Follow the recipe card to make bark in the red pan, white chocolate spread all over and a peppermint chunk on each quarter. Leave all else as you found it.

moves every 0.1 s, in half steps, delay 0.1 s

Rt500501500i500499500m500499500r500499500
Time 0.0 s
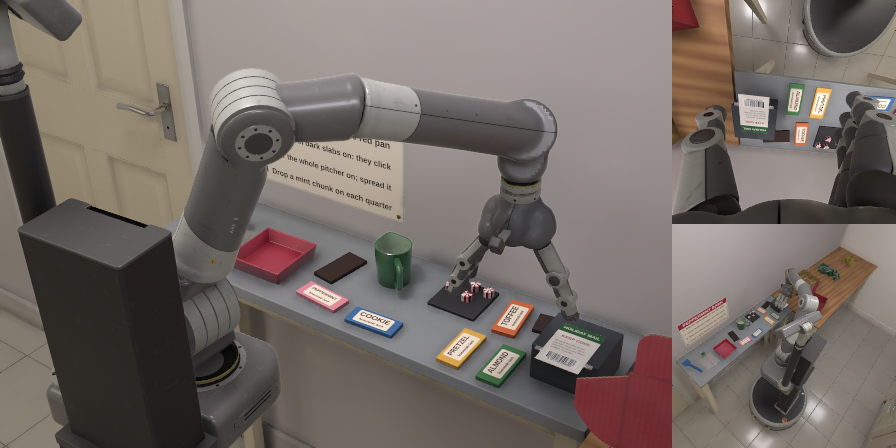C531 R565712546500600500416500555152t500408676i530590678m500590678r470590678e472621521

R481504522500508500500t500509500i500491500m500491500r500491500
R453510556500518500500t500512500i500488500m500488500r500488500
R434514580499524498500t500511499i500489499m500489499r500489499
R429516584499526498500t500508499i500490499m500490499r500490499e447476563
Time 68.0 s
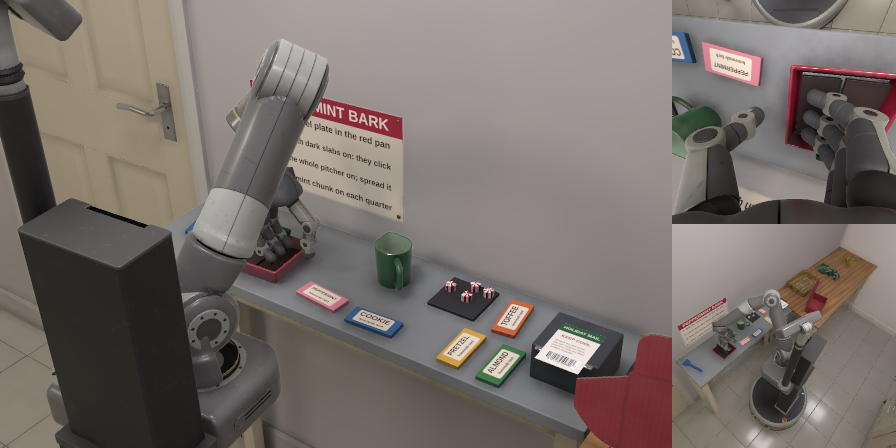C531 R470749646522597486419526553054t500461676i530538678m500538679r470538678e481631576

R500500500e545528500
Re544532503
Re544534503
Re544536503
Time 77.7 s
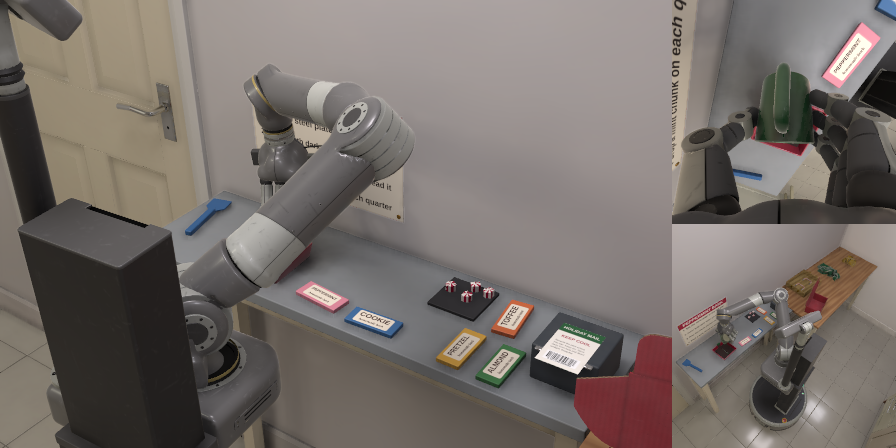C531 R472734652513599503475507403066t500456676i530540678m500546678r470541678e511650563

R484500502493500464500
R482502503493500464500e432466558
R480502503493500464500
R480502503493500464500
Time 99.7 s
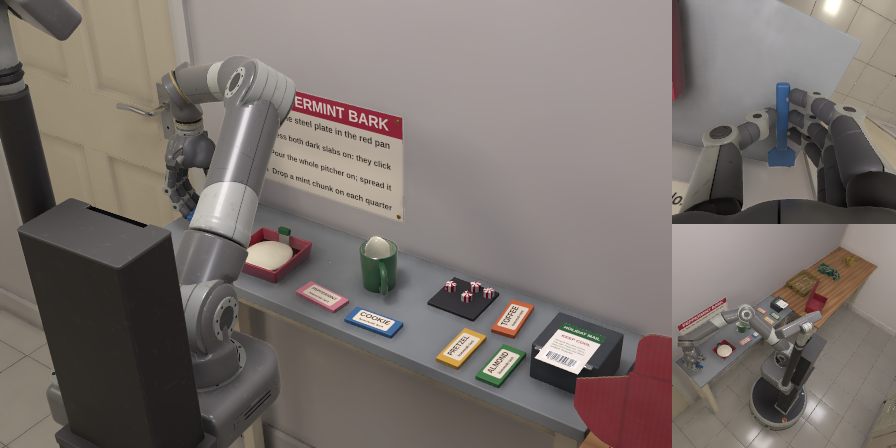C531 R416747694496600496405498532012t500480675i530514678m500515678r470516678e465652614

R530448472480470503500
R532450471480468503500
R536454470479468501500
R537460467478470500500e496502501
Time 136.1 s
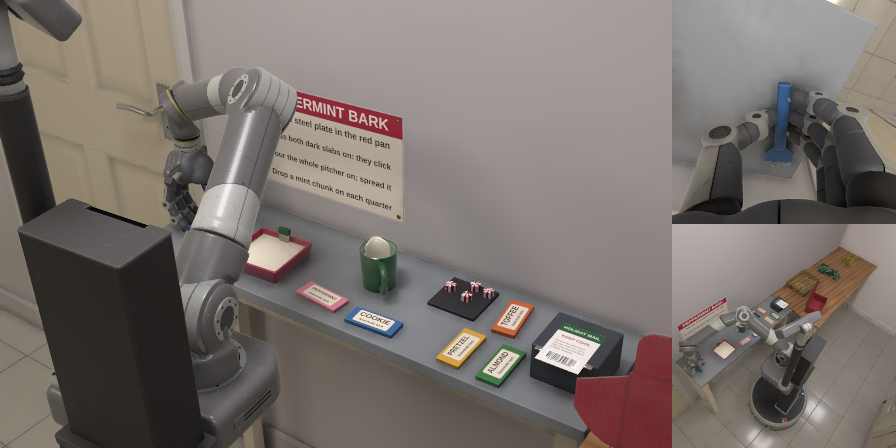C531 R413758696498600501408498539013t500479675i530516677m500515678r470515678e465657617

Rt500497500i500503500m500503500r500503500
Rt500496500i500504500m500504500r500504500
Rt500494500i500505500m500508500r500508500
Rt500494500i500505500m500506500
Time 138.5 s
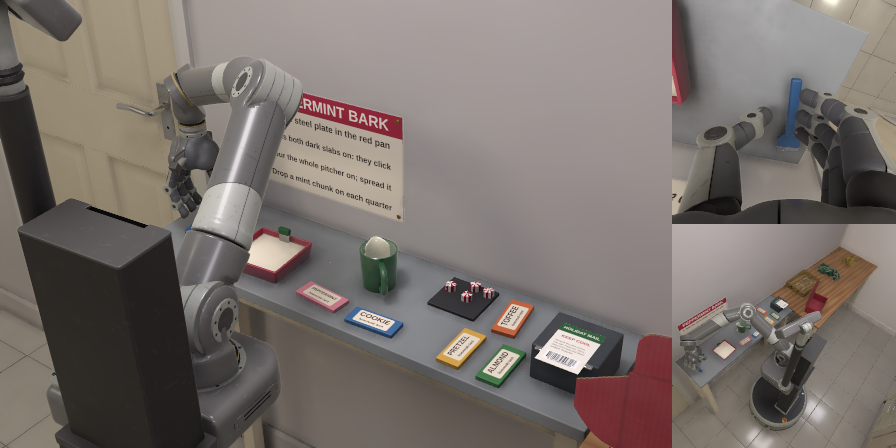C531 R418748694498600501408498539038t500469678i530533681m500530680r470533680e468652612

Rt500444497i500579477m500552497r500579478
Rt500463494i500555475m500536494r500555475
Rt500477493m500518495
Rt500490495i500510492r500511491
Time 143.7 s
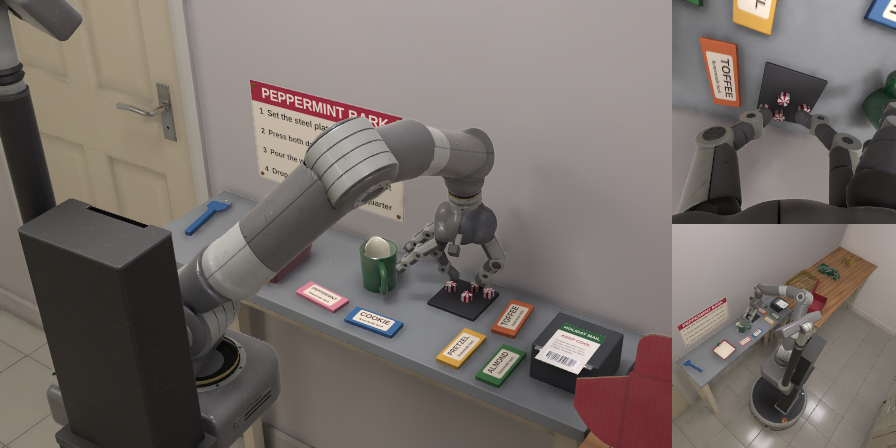C531 R555746611506599516408500539031t500471676i530624657m500526678r470625657e503640523

R500548500
R500546500
R500530500
R498514501
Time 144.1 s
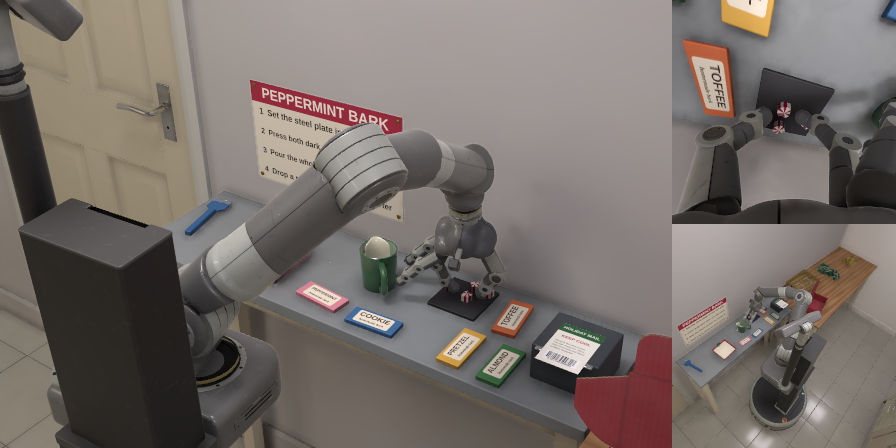C531 R555754611506599516408500539031t500471676i530624657m500526678r470625657e506643524

R498504501
hold
Rt500505500m500496500
Rt500512500m500489500
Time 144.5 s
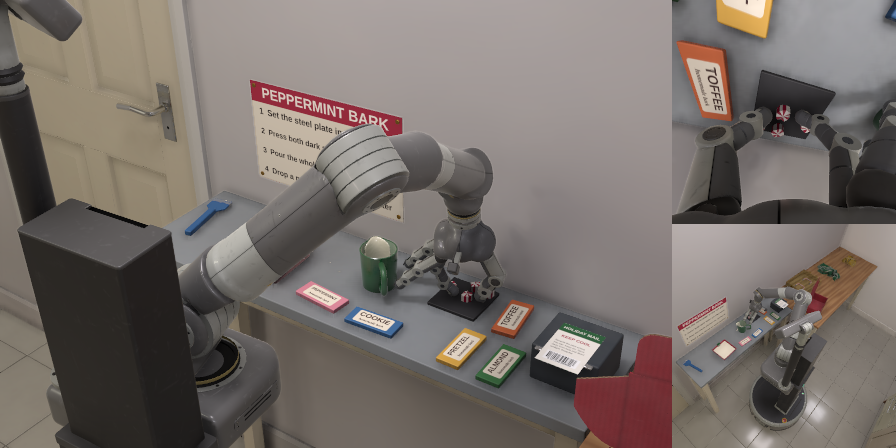C531 R555756611506599516408500539031t500471676i530624657m500526678r470625657e506643524

Rt500504499i500499501m500495499r500499501
Rt500503500i500501500m500498500r500500501
Rt500501500m500498500
Rt500505499i500498502m500493499r500498502
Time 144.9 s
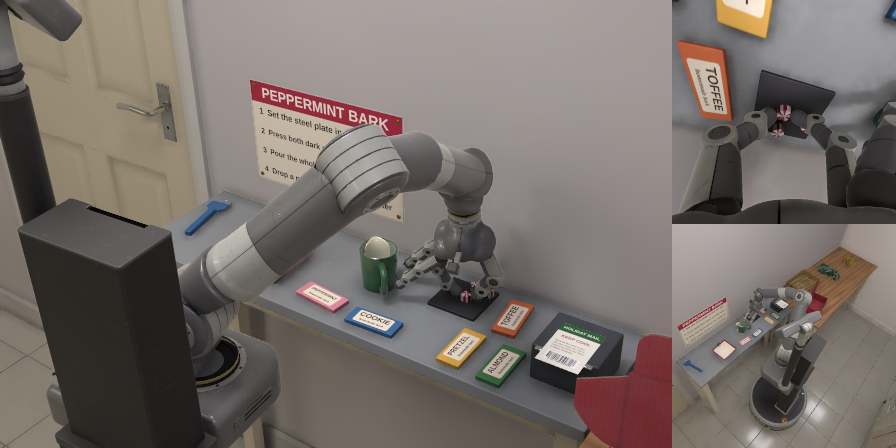C531 R555756611506599516408500539018t500478676i530625656m500520678r470625657e506643524

Rt500507498i500494505m500489497r500494505
Rt500508497i500491507m500489495r500492507
Ri500492507m500490496r500491507
Rt500509497i500492506m500489496r500493505
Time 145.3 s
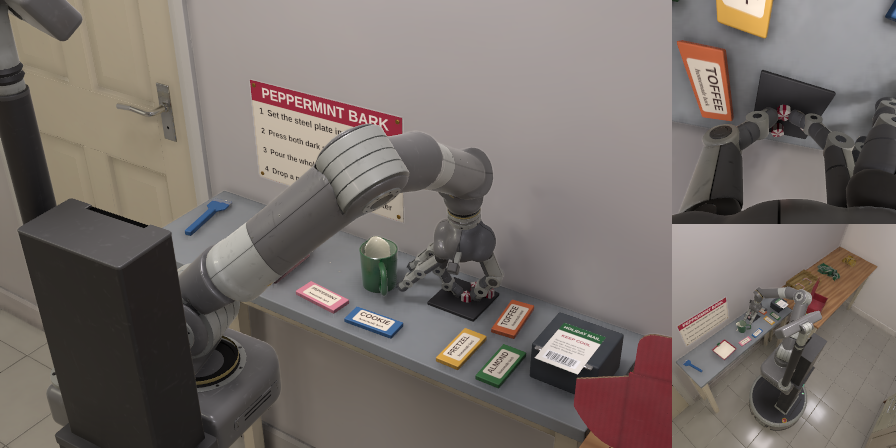C531 R555756611506599516408500539013t500480676i530617663m500516677r470617664e506643524

Ri500492506r500494504
Ri500492505r500493504
Ri500493505r500493504
R500494500i500494503r500493504
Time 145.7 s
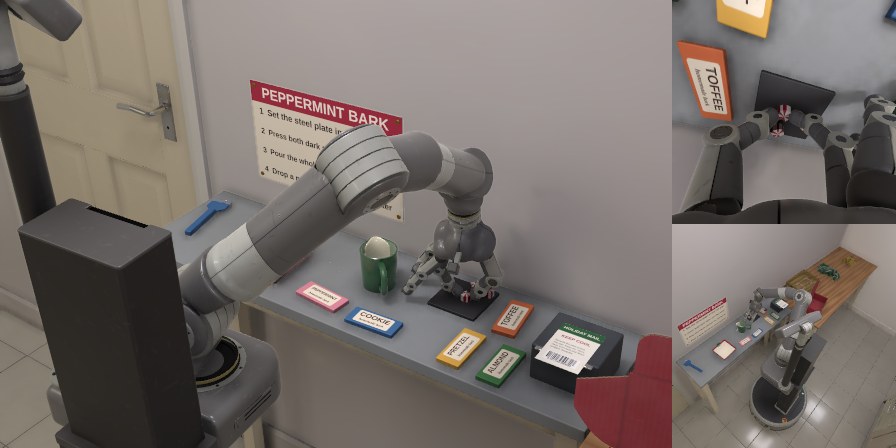C531 R555756611506599516408500539013t500481676i530608670m500517678r470608670e506643524

R500464500500496500500i500496502r500493504
R500430500500494500500e476480488
R493408503500488500500i500496502r500495502e469474486
R479404508500482500500e464470490
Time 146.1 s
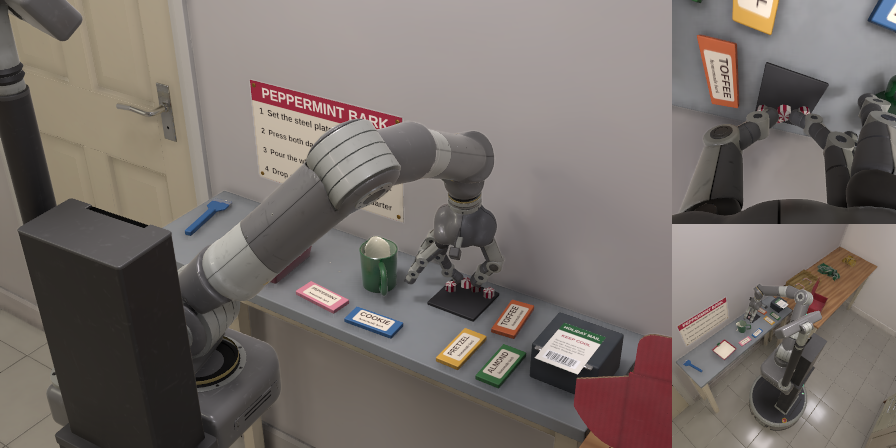C531 R555745611506598516407500536013t500481676i530603673m500517678r470600674e504641523

R447430518500480500500i500495502r500497501e464470494
R415464530500480500500r500497501e466474500
R400488535500480500500i500497501
R398498536500482500500i500497501
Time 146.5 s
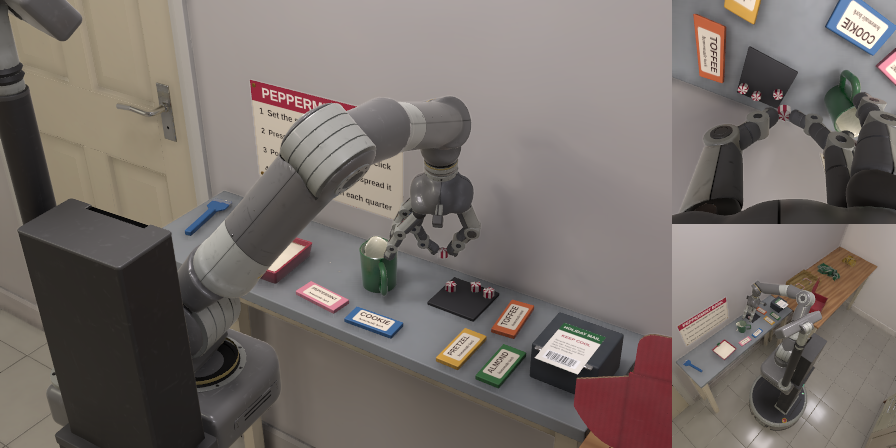C531 R541732616504598517402501521013t500481676i530597675m500517678r470596676e495634521

R398500536499482503500
R397500539499482503500
R397500539501482502500
R396500537501482502500
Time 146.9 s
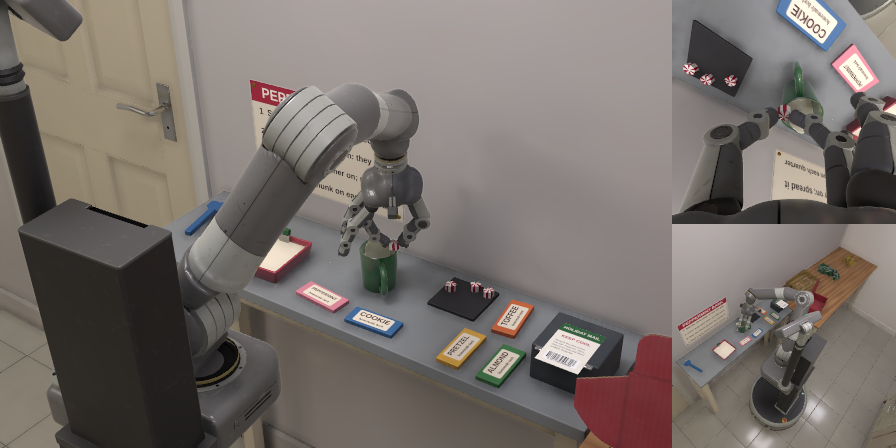C531 R518732625502599517400501507013t500481676i530595676m500517678r470595676e490630525

R398500536501482502500
R398502536501482502500
R398504536500482500500
R398510536500482500500
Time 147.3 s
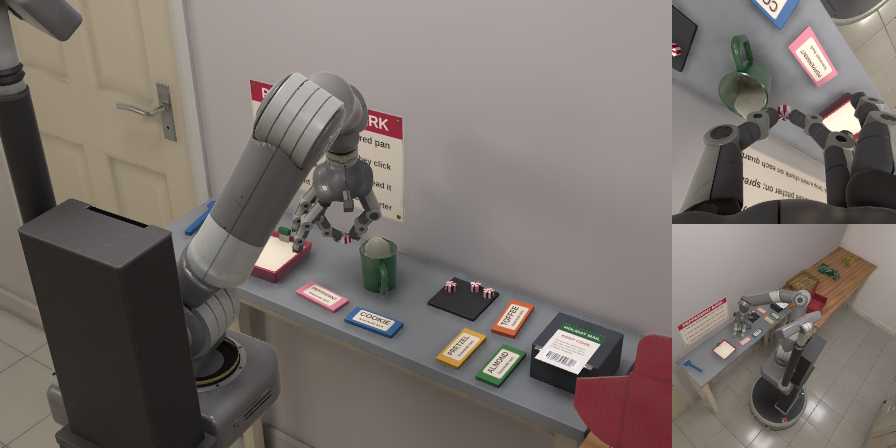C531 R495733633499599517400500494013t500481676i530595676m500517678r470595676e486627530

R400520535501482502500
R404530534501482502500
R406538533501482502500
R409546532501482502500
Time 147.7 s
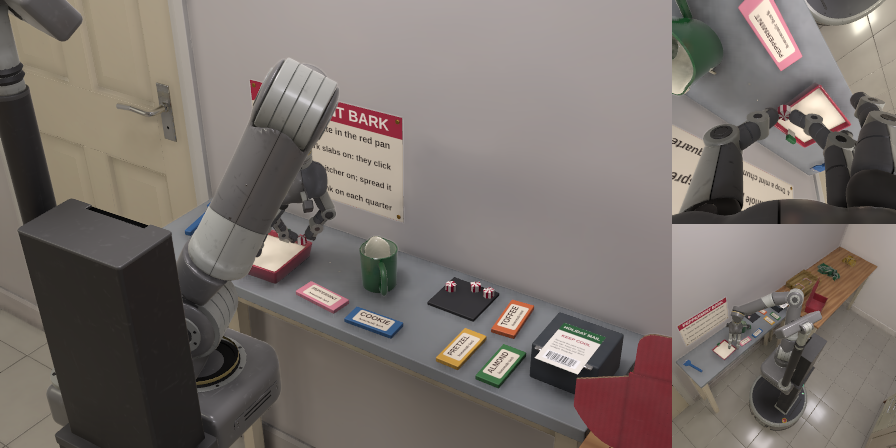C531 R473738641497599516402501480013t500481676i530595676m500517678r470595676e485625540

R429550527503486501500
R451552518503490501500
R476542509501494502500
R494528502t500506498m500491497
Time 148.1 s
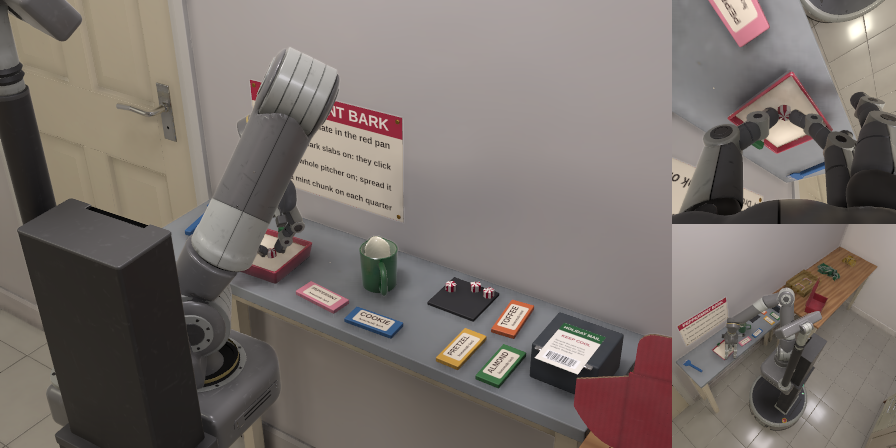C531 R459749646495599516404500470013t500481676i530595676m500517678r470595676e485626554

R502514499t500502499m500497499
R502506499t500499500m500501500
Rt500498500m500502500
Rt500497500m500503500
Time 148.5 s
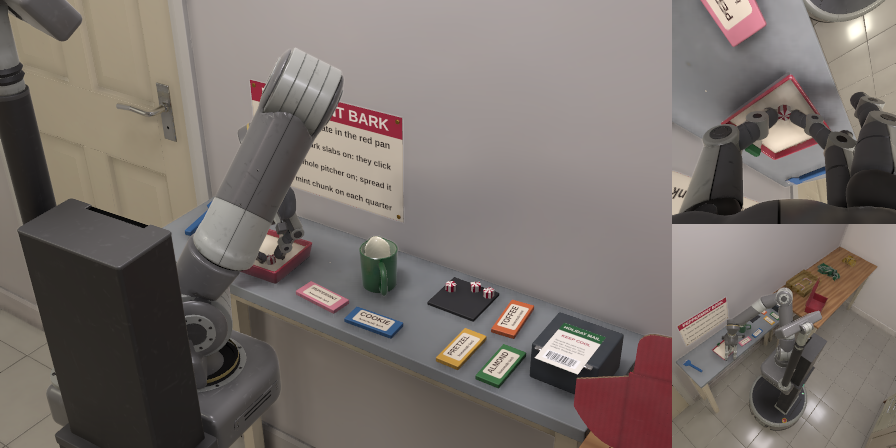C531 R459752646495599516405500470016t500479676i530595676m500519678r470595676e486628557

Rt500496500m500504500
Rt500495500i500514493m500505500r500514493
Ri500517491m500504500r500517491
Rt500497500i500517490r500517490
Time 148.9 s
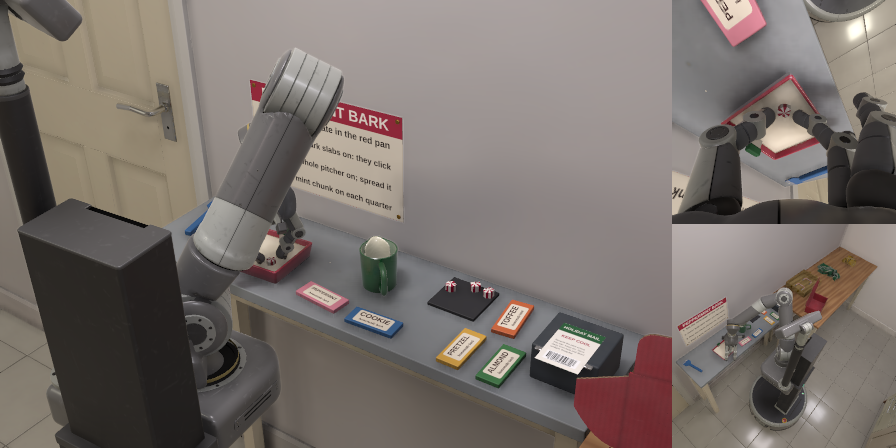C531 R459752646495599516405500470025t500475676i530602673m500523678r470602673e486628557

R502496499t500497500i500516489m500502500r500516489
R512472491i500513490m500502500r500513490
R527448481500502500500i500509493r500509493
R546446470500504500500
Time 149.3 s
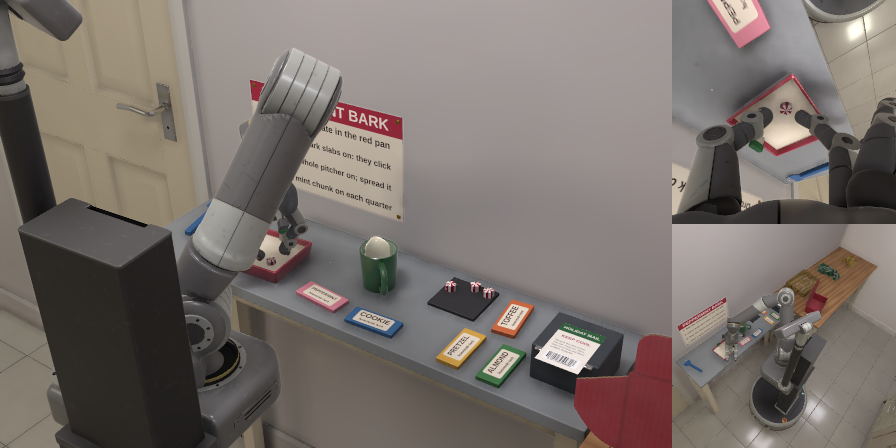C531 R460748645495598517405500470030t500472676i530621660m500526678r470622660e486627554

R561454462500504500500i500504496r500504496
R573458460500504500500i500503497r500503497
R581460455500504500500
R588466456498504501500i500504497r500504497
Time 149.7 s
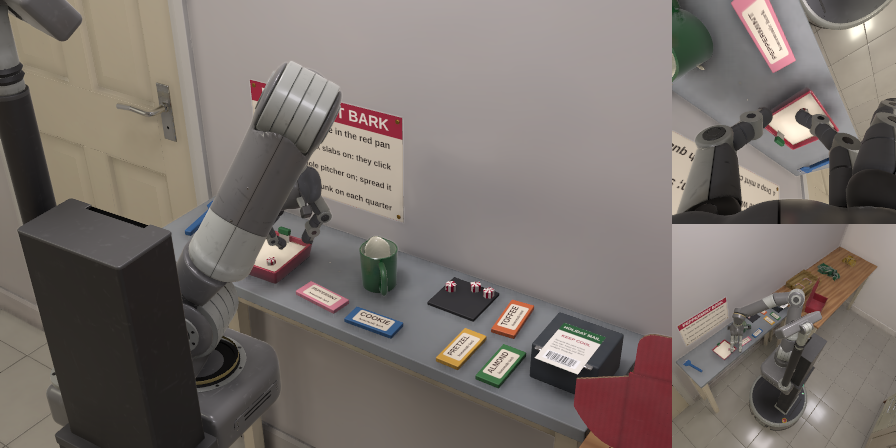C531 R474737637495598517404500473031t500472676i530622659m500526678r470622659e485626538

R592476461498504501500
R596486466497506499500i500502498r500502498
R599494467499506498500
R599498469499504498500
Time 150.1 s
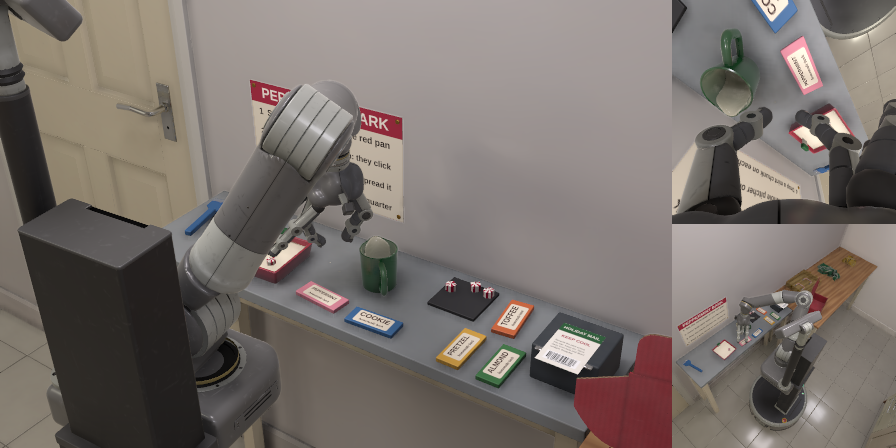C531 R495732628496598517403500477031t500472676i530625657m500526678r470625656e489629525

R601500468499504498500
R600500471499506498500
R598500472
R599506474500504500500
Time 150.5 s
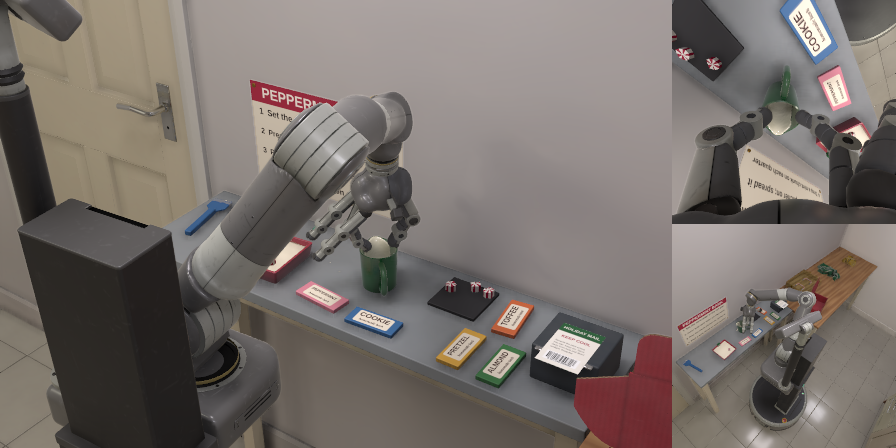C531 R517732621496598518402500480031t500472676i530625657m500526678r470625657e493633519

R600510475500506500500
R597516481497506499500
R597524485499504498500
R596532489499504498500
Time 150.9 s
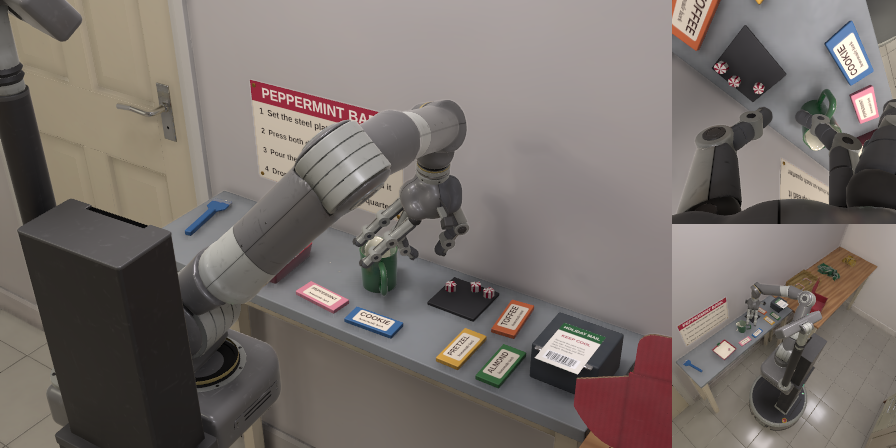C531 R539735616496598517401499483031t500472676i530625657m500526678r470625657e500639518

R595538492499506498500e547542512
R584538496e543542512
R573534496499504498500e535536513
R554524497
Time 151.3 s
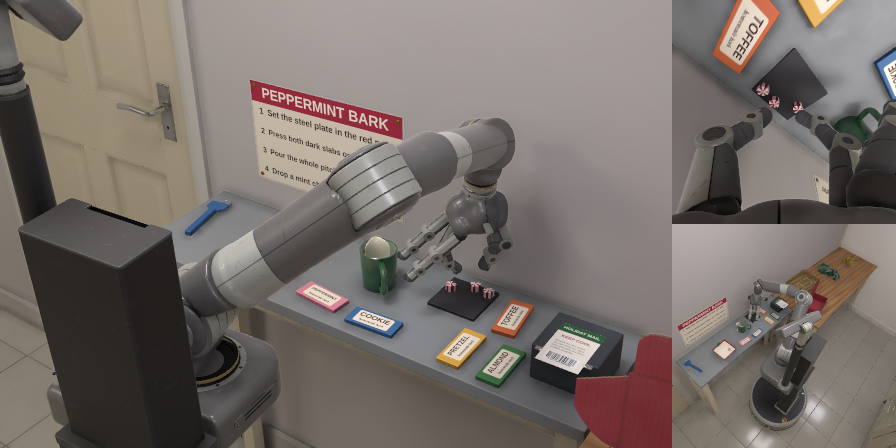C531 R559743614496598517401499486031t500472676i530625657m500526678r470625657e510648521

R536514499501502497500
R517506500501502497500
R506504500
hold
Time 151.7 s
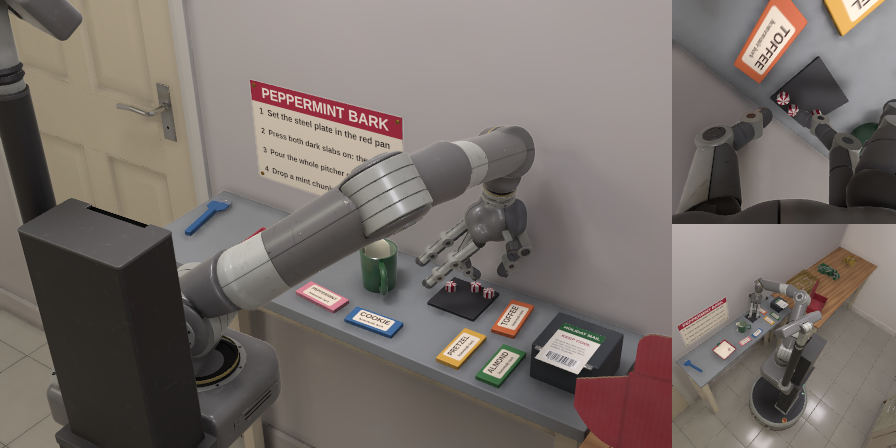C531 R566746614497598517401499487031t500472676i530625657m500526678r470625657e514653523

R500500500
hold
hold
R498524501
